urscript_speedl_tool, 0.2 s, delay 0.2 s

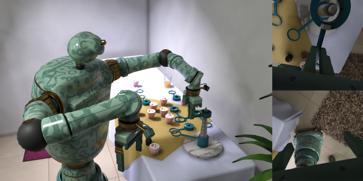R -33 619 780, 0 100 -1, -48 -1 -88, 110. L 255 719 1218, -1 100 1, 28 1 -96, 9. Base. Camera 928, -1 43 90, 100 2 0

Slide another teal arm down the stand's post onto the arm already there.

speedl(in_tool([0.000, 0.000, 0.000, 0.00, 0.00, 0.00]), a=5) # right
rq_move(0) # right
speedl(in_tool([-0.001, 0.001, 0.137, 0.00, 0.00, 0.00]), a=5) # left
rq_move(255) # left
set_base([0.000, 0.000, 0.00])
